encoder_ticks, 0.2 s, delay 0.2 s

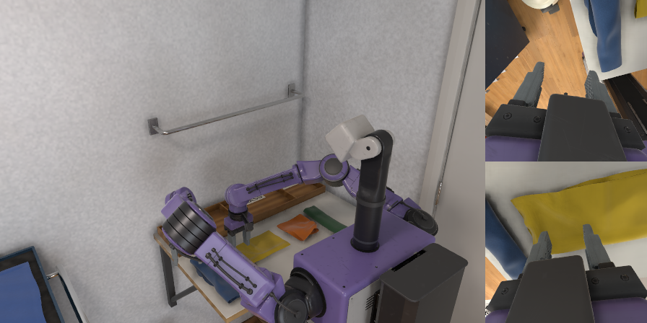R joints 114 -6 51 64 -24 -81 75, 549 46 57, 0 0 -100, 1 -100 0, 50. L joints 156 33 16 106 -20 -75 16, 483 282 152, -1 0 -100, -49 -87 0, 64. Torso joints 678. Base. Camera -462 694 1001, 74 -49 -45, -57 -82 -3
3343,1978,2623,2773,1774,1130,2899,50,3828,2422,2235,3255,1821,1193,2235,64,678,0,0,2048

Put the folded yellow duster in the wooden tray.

3367,2058,2596,2873,1743,1187,2866,50,3829,2422,2235,3255,1821,1194,2235,64,678,0,0,2048
